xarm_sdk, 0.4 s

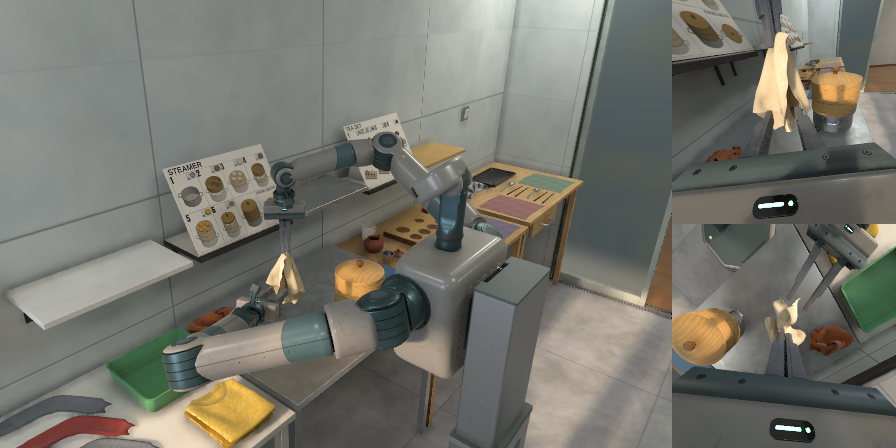R 651 -37 352, 0 0 -100, 71 71 0, 2. L 624 31 233, 37 -91 -17, -93 -37 0, 40. Base. Camera -455 1052 1126, 58 -71 -40, -77 -64 1
right.set_servo_cartesian([651.0, -37.0, 351.9, -179.8, -0.1, 135.0])
right.set_gripper_position(12)
left.set_servo_cartesian([624.4, 31.0, 232.8, 179.3, -80.3, -67.4])
left.set_gripper_position(264)
base.move(0.0, 0.0, 0.0)

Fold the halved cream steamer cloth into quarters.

right.set_servo_cartesian([650.8, -36.8, 352.1, -179.8, -0.1, 134.9])
right.set_gripper_position(0)
left.set_servo_cartesian([625.0, 28.7, 232.8, 179.3, -80.3, -67.4])
base.move(0.0, 0.2, 0.0)
